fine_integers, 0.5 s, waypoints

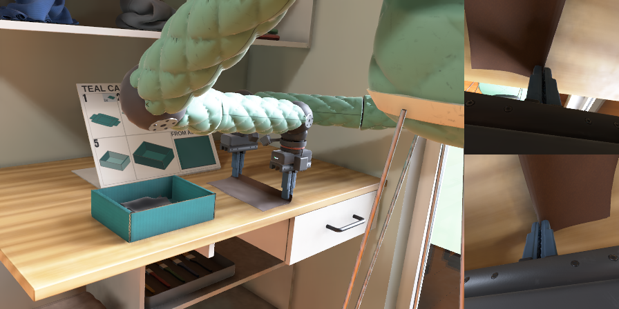R 751 -362 823, 0 0 -100, 17 98 0, 2. L 541 -324 823, 0 0 -100, -17 -99 0, 2. Base. Camera -83 670 1221, 62 -74 -25, -75 -65 7
75134,-36194,82268,-2746,-31266,-66,237,54071,-32388,82286,-31260,2715,24,244,0,0,0

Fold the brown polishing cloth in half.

75058,-36939,81866,-2726,-31316,64,525,53835,-33153,81883,-31280,2718,29,564,-1,-2,0
